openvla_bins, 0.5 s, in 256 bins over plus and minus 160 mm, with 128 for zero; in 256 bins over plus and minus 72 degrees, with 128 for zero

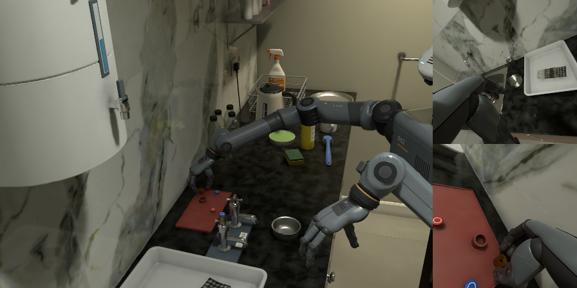R -59 177 1846, 6 89 45, -96 18 -23, 31, tips 17 23 123, 26 71 124, 6 71 125, -13 40 66. L 254 232 1022, 5 89 46, 98 -13 14, 96, tips 17 13 122, 29 -106 123, 6 -107 125, -18 -107 121. Base. Camera 1895, -5 -89 -46

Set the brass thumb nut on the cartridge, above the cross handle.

129 132 130 128 128 128 70 128 132 128 128 124 128 128 124 128 128 128 128 128 128 128 128 128 128 255 128 128 128 128 128 128 128 128 128 128 128 128 128 128 128
